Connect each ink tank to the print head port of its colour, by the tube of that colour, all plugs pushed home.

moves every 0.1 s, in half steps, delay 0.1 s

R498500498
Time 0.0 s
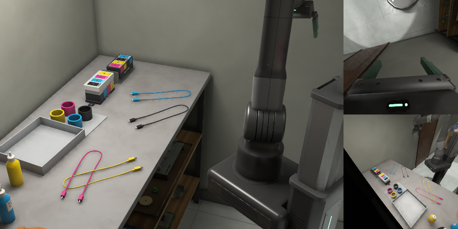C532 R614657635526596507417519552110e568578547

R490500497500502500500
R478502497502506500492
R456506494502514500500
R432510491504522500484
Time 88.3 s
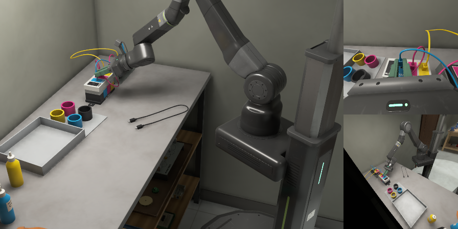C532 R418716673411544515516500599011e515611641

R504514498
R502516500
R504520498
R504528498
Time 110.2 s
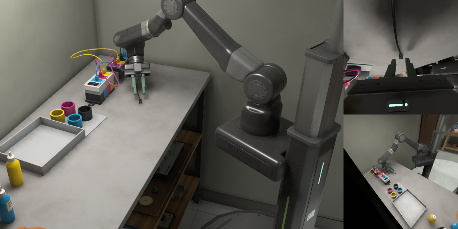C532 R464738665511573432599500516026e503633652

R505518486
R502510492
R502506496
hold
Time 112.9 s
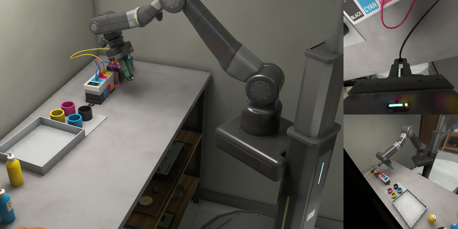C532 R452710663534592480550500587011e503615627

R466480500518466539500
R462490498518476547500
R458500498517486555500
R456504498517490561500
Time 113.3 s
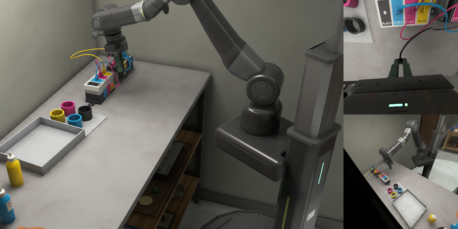C532 R443706663506600498528500596011e511604620

R456504498515492563500
R456504496515494563500
R454504498513494561500
R452502500511494555500
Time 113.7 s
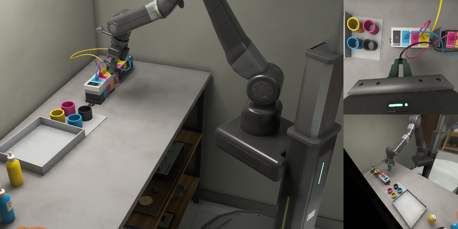C532 R433708662461592509522500598011e519598617

R446504505510496547500
R443508509508498538500
R449514509505500528500
R460518508503502520500
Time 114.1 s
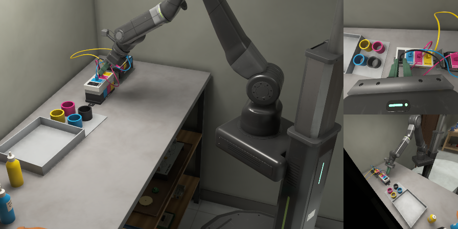C532 R421710664434574514519499598011e515601619

R476520505501500512500
R490520501
R498514500500500502500
R502508500
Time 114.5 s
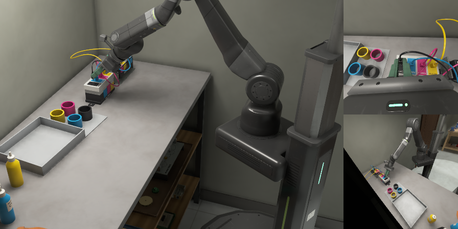C532 R416715665429569514520500598011e511605622

hold
R504500500
hold
hold
R502498500
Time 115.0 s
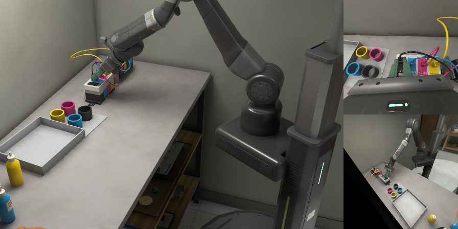C532 R416715665428568515520500598011e511605622

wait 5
R504498500
hold
hold
hold
R502502500
R502508502
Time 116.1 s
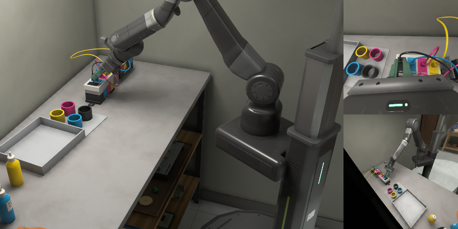C532 R416716665428568515520500598011e511605622

R502512502
R502514500
R502514498
R504518500
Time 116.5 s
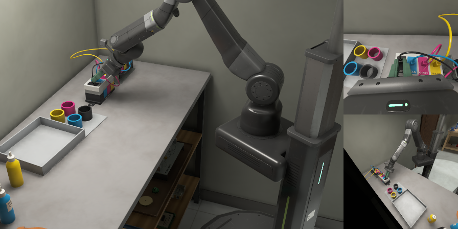C532 R416718665428568515520500598011e509607623

R504524500
R502532500
R502540500498498494500
R502542500498498492500
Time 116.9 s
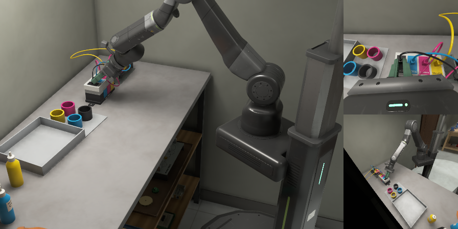C532 R416720665427567515520500598011e508608624

R502542500497500488500
R502542500497500484500
R502544500495500482500
R502540500495500484500
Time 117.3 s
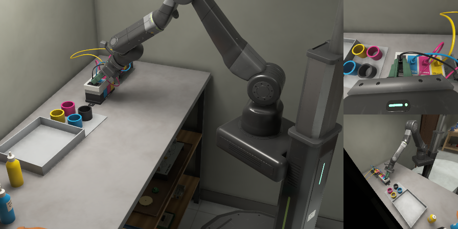C532 R416720665430570514520500598011e507609623

R502530500497500490500
R504516500498500496500
R504504500500500500500
R504492500500500502500
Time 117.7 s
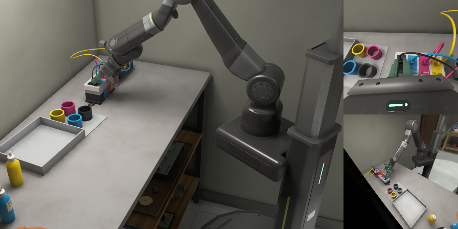C532 R416720665430570514520500598011e508608623

R504490500500500502500
hold
hold
R504496498500500500500
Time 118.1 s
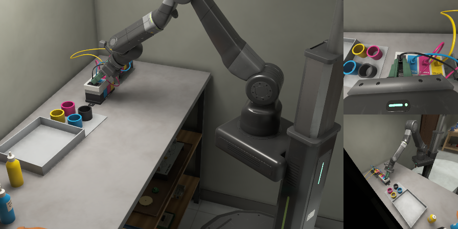C532 R416720665430570514520500598011e509608623

hold
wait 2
R502498500
hold
hold
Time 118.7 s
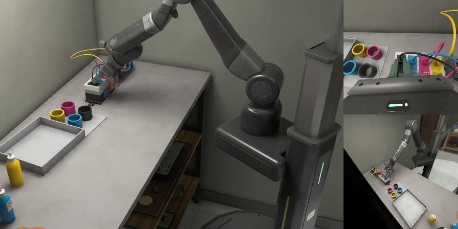C532 R416720665430570514520500598011e508608623

hold
R504498500500500500510
hold
hold
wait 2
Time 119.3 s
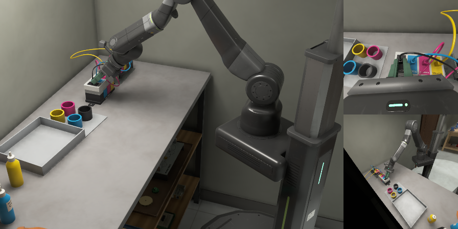C532 R416720665430570514520500598021e508608623

R506492498
R510484499500500502500
R518474497
R528468495500500502504
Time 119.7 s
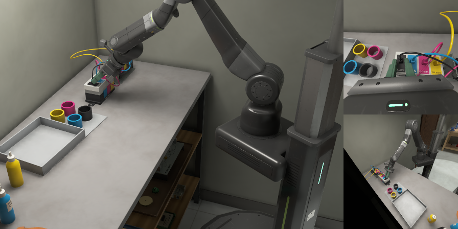C532 R417718665429569514520500598021e511605622

R540462492
R553454491500500498515
R567450487500500494500
R581448484498500492511
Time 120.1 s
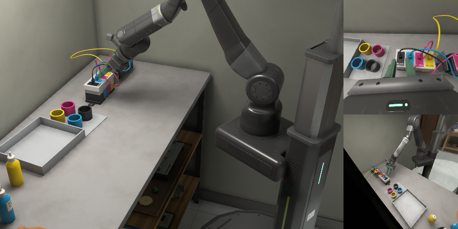C532 R426709663430570514520500598036e521597619

R583452484499500490500
R579456486499500490504
R563468487498500492500
R544478492498500494500
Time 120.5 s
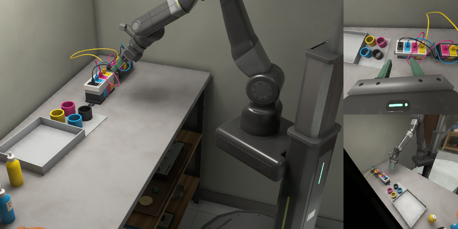C532 R443699660435575513520500598051e536588613

R524488497
hold
hold
hold
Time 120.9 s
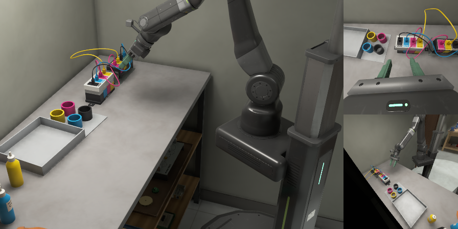C532 R447697659436576513520500598051e538586613

hold
R502498498
hold
hold
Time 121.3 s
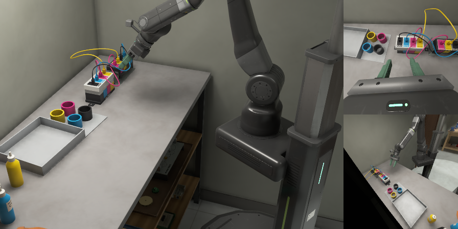C532 R447697659436576513520500598051e538586612

hold
hold
hold
hold
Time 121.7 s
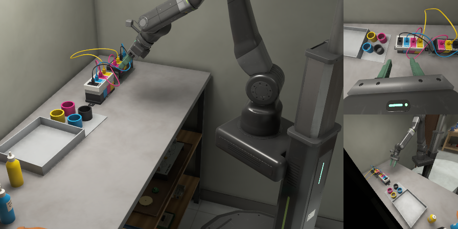C532 R447697659436576513520500598051e538586612

done
